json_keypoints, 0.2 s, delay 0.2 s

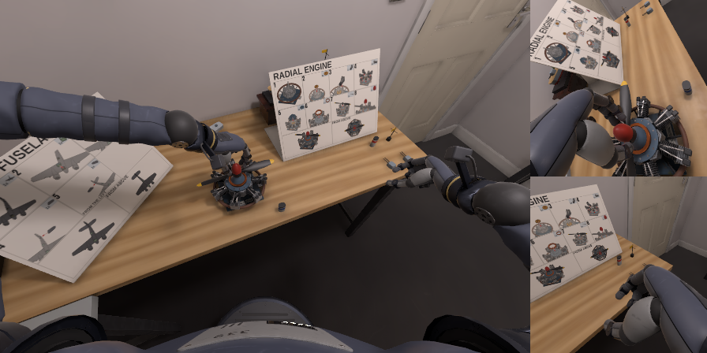R 448 -331 172, 35 51 -79, 82 -58 0, 21, tips 15 22 124, 15 72 125, 7 43 74, -10 40 66, -21 39 60. L 509 84 130, 0 1 -100, -66 75 1, 33, tips 15 -23 124, 24 -71 125, 6 -71 126, -10 -40 66, -21 -39 59. Base. Head 0 54. Camera 123 0 625, 58 0 -81, 0 -100 0
{"right": {"points": [406.0, -391.7, 266.2, 431.4, -319.2, 171.8, 465.1, -342.9, 171.6], "thumb": [15.5, 21.6, 124.4], "index": [15.1, 72.2, 125.5], "middle": [6.6, 43.4, 74.0], "ring": [-9.9, 40.4, 65.7], "little": [-21.5, 39.3, 59.6]}, "left": {"points": [508.9, 83.0, 250.2, 491.0, 104.0, 130.4, 526.2, 63.9, 130.0], "thumb": [15.5, -22.7, 124.3], "index": [23.8, -70.8, 125.3], "middle": [6.5, -71.3, 125.7], "ring": [-9.8, -40.3, 65.5], "little": [-21.0, -38.9, 59.3]}, "base": [0.0, 0.0, 0.000], "head": [0.000, 0.950]}

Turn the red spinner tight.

{"right": {"points": [406.0, -391.7, 266.1, 431.4, -319.3, 171.6, 464.9, -342.9, 171.4], "thumb": [15.6, 21.4, 124.4], "index": [15.1, 72.1, 125.4], "middle": [6.6, 43.7, 73.9], "ring": [-9.9, 40.4, 65.5], "little": [-20.8, 39.4, 59.1]}, "left": {"points": [510.5, 82.9, 250.7, 484.2, 88.4, 130.7, 536.5, 78.5, 130.6], "thumb": [15.6, -22.8, 124.3], "index": [23.8, -70.9, 125.3], "middle": [6.5, -71.2, 125.7], "ring": [-9.9, -40.4, 64.9], "little": [-20.7, -38.9, 59.3]}, "base": [0.0, 0.0, -0.001], "head": [0.002, 0.951]}
